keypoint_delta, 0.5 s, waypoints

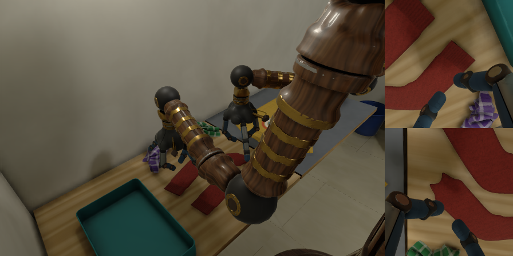R 150 655 850, 0 100 1, -100 0 -5, 24, tips 0 -24 174, 142 0 160, 0 20 173, -142 0 160. L -109 655 716, 0 100 0, -62 0 -79, 24, tips 0 23 175, 140 0 163, 0 -20 173, -142 0 161. Base. Camera 778, -4 57 82, 100 8 0

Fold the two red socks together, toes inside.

R499501500521499501481499499t500492504i504500498m500512505r496500498 L500502500487500484512500516t500508504i506500494m500488506r496500497 B500500500
